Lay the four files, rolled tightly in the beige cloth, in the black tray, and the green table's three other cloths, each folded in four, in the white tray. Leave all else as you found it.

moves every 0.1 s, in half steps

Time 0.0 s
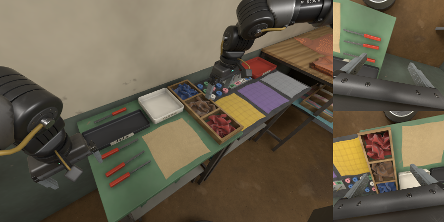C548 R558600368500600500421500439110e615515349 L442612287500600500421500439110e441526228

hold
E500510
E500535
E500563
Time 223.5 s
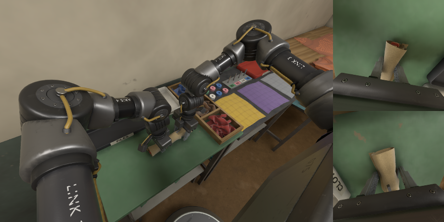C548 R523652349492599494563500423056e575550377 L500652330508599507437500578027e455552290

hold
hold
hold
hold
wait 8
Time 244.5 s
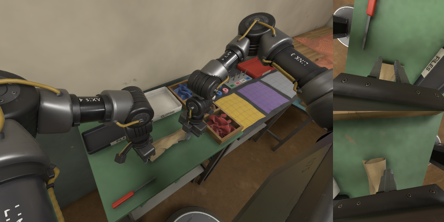C548 R531648341495600496569501428000e574545376 L483642313500600500432500573031e442540280

R498516499 L501500513500494500500
R498516499 L501500510500494500500
R498514499 L501500510
R498510499 L500498507500496500500
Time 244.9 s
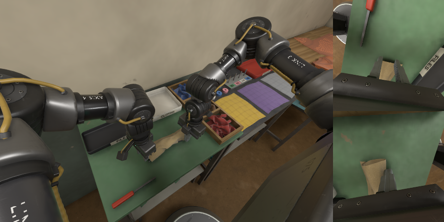C548 R530651341495600496569501428000e573548376 L483642316500600500429500571031e444541281

R498506499
R495502497 L500500500
R492500495
R490498494
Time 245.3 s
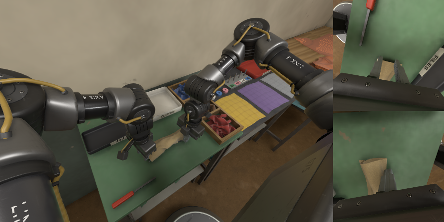C548 R529651340495600496569501428000e572548376 L483642316500600500429500570031e444541281

R488498492
R488500492
R487500491
R485500493
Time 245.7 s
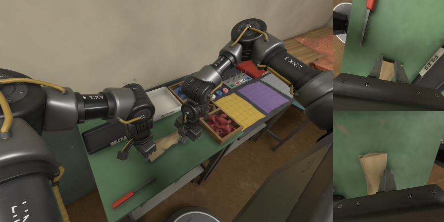C548 R526651339495600496569501428000e569549375 L483642316500600500429500570031e444541281

R487500494
R488500492
R490498494
R493498496
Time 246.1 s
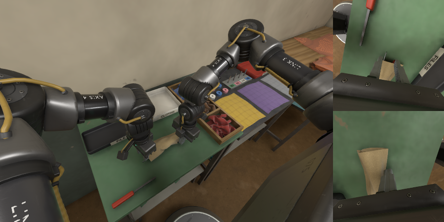C548 R524651338495600496569501428000e567549374 L483642316500600500429500570031e444541281

R497498498
R500492496
R505482496500502500500
R509472496
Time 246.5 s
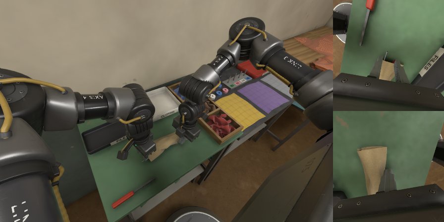C548 R524649337495600496569501427000e567548373 L483642316500600500429500570031e444541281

R511468498500504500500
R509472496500504500500
R507478497e506476499
R504488498
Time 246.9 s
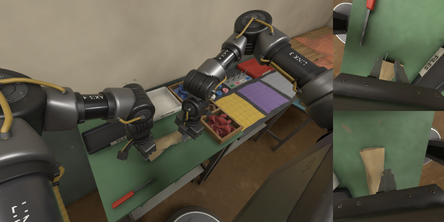C548 R526643336495600497567501426000e569543374 L483642316500600500429500570031e444541281

hold
R500500500
hold
hold
R503496507500502500510 L498500503500506500500
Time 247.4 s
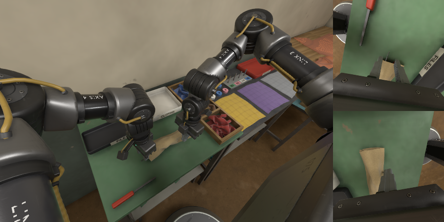C548 R526643336495600496567501426000e569542373 L483642316500600500429500570031e444541281

R506490513501502498500 L496502507500514500500
R508484521502504497500 L492504512500522500500
R511480528502504497506 L489506517500530500500
R513476535502504497500 L488508519501536498500
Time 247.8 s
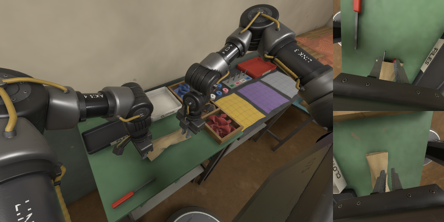C548 R528639341497600498565501424015e572539374 L481643319500600500443500582031e444541282

R516474539503504495504 L489508521503538499500e508496505
R513476535503504495500 L490510520502534501500
R511478531502504497503 L492508516500528500500
R508486524 L494510510500518500500
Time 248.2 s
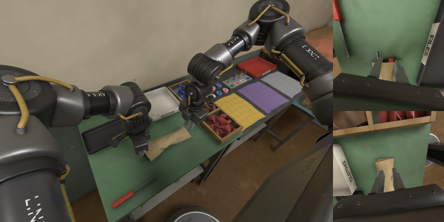C548 R531635349499600500563500423022e577535375 L479645323500600500463500593031e446541283

R503494518 L496512507500510500500
R500498512501500498500 L499514502500504500500
R499500509 L500516500
R497500508 L500518500
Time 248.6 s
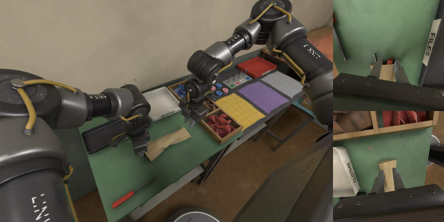C548 R531634351500600500563500423022e578534375 L479648323500600500466500594031e446543284

R498500506 L500518500
R498500506 L503518499
R500500504 L501516498
R501500503 L500512500
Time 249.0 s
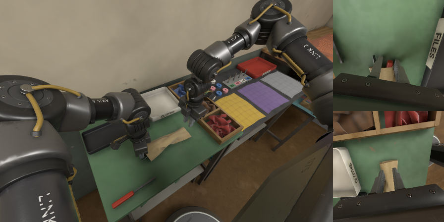C548 R531634352500600500563500423022e578534375 L479652323500600500466500594031e447546284

R499500502 L499508502
hold
hold
hold
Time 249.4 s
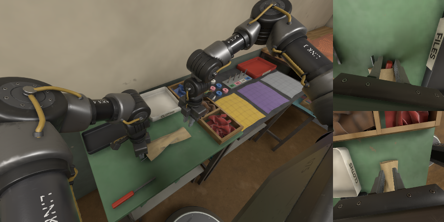C548 R530634353500600500563500423022e578534375 L479652323500600500466500594031e447547285

hold
hold
L501500498500500500476
hold
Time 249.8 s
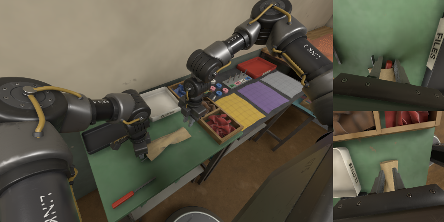C548 R530634353500600500563500423022e578534375 L479652323500600500466500594024e447547285

hold
hold
hold
hold
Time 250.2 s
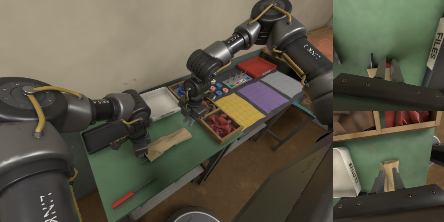C548 R530634353500600500563500423022e578534375 L479652323500600500466500594014e447547285

hold
hold
L497500498
L492500497
L484500495
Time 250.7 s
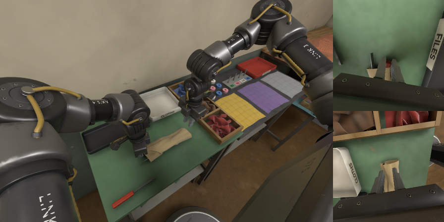C548 R531634353500600500563500423022e578534375 L478652323500600500467500594014e446547284

L481498493
L478498490
L475498491
L473500490
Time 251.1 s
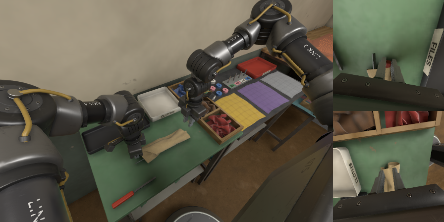C548 R530634353500600500563500423022e578534375 L474652321500600500467500594014e443547282

L473500490500498500500
L473498490e485492486
L470498491e487492487
L469498490e481492481
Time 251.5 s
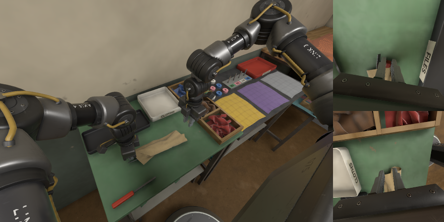C548 R530634353500600500563500423022e578534375 L468652319500600500467500594014e440545279

L464498489
L463500488
L462500490
L463500488
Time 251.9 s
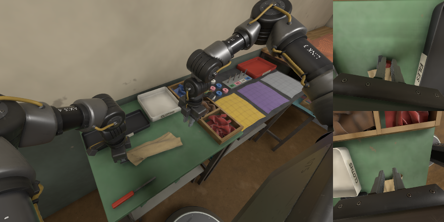C548 R530634353500600500563500423022e578534375 L460652317500600500467500594014e436545274

L461498487
L461498487
L461498487e473512471
L462500485
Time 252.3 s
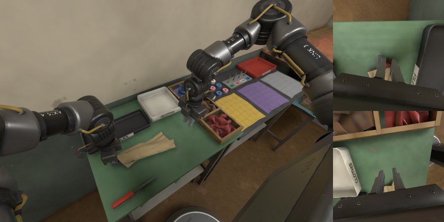C548 R531634353500600500563500423022e578534375 L452652315500600500467500594014e431546269

L464500482
L466498483
L470496483
L474494481500494500500
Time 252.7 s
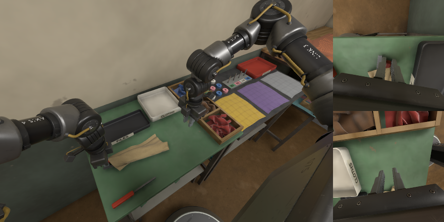C548 R530634353500600500563500423022e578535375 L444652311500600500466500594014e427546264

L475492479500492500500
L477486476500486500500
L481482474500482500500
L491486477500482500500
